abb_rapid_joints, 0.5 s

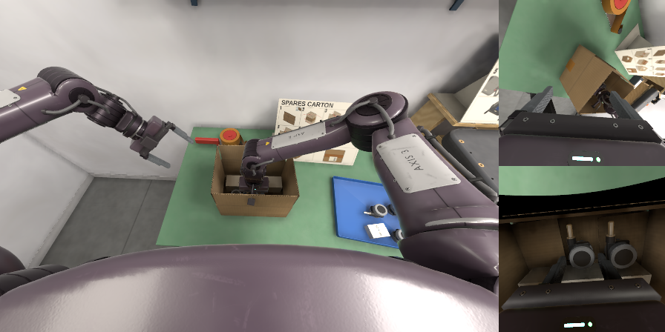R joints 86 8 -124 89 -55 -4 -6, 411 -17 813, 0 -1 -100, 3 100 -1, 61. L joints 104 71 -109 103 -63 33 -23, 463 240 1044, -2 -58 -82, 48 -72 50, 110. Torso joints 793. Base. Head 0 57. Camera 126 2 1490, 54 0 -84, 0 -100 0
T_ROB_R: MoveAbsJ [86.0,7.5,-124.2,89.3,-55.4,-3.9,-6.2], vmax, fine, tool0;
T_ROB_R: g_MoveTo 61.0;
T_ROB_L: MoveAbsJ [104.4,70.5,-108.9,103.4,-63.2,32.8,-23.0], vmax, fine, tool0;
T_ROB_L: g_MoveTo 109.9;
Set_torso [793.2];
Set_base [0.0,0.0,0.0];
Set_head [-0.1,57.3];

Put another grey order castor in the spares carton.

T_ROB_R: MoveAbsJ [100.6,13.5,-115.0,106.3,-66.0,-1.7,3.8], vmax, fine, tool0;
T_ROB_L: MoveAbsJ [104.3,70.6,-109.0,103.4,-63.0,32.7,-23.1], vmax, fine, tool0;
Set_torso [794.9];
